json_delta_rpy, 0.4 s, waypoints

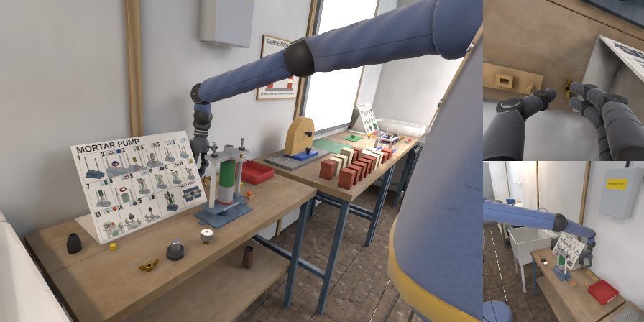R 986 -339 58, -4 13 -99, -20 97 14, 23, tips 0 -24 176, 15 22 178, -15 22 178. Base. Camera 149 402 528, 59 -74 -33, -76 -65 9

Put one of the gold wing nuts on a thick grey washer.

{"arm": {"position": {"x": 0.1, "y": 11.5, "z": -28.0}, "rotation": {"roll": -0.6, "pitch": -0.5, "yaw": 1.0}, "grip": 0.16, "thumb": {"thumb_x": 0.0, "thumb_y": -0.3, "thumb_z": 0.1}, "index": {"index_x": 0.0, "index_y": 0.4, "index_z": -0.1}, "middle": {"middle_x": 0.0, "middle_y": 0.3, "middle_z": -0.1}}}
